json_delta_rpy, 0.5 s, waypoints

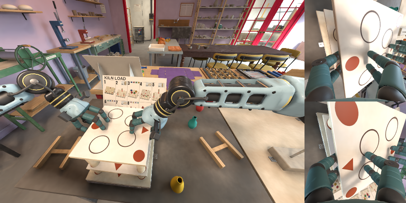R 368 76 220, 0 54 -84, 0 84 54, 53, tips 18 -39 131, 19 30 130, -19 30 130, -19 -40 131. L 371 245 223, -1 -55 -84, -1 -84 55, 52, tips 18 36 131, 19 -33 132, -19 -32 131, -19 35 131. Base. Camera 140 10 554, 77 7 -63, 9 -100 0

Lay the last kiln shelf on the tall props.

{"right": {"position": {"x": -0.4, "y": -4.0, "z": -11.3}, "rotation": {"roll": -0.1, "pitch": -0.1, "yaw": 0.0}, "grip": 0.53, "thumb": {"thumb_x": 0.0, "thumb_y": -4.0, "thumb_z": -0.2}, "index": {"index_x": 0.0, "index_y": 4.2, "index_z": 0.1}, "middle": {"middle_x": 0.0, "middle_y": 4.0, "middle_z": 0.0}, "ring": {"ring_x": 0.0, "ring_y": -4.2, "ring_z": -0.3}}, "left": {"position": {"x": -1.3, "y": 2.8, "z": -11.9}, "rotation": {"roll": 0.2, "pitch": -0.1, "yaw": 0.0}, "grip": 0.52, "thumb": {"thumb_x": 0.0, "thumb_y": 5.0, "thumb_z": 0.0}, "index": {"index_x": 0.0, "index_y": -1.4, "index_z": -1.3}, "middle": {"middle_x": 0.0, "middle_y": -2.8, "middle_z": -0.3}, "ring": {"ring_x": 0.0, "ring_y": 5.0, "ring_z": 0.0}}}
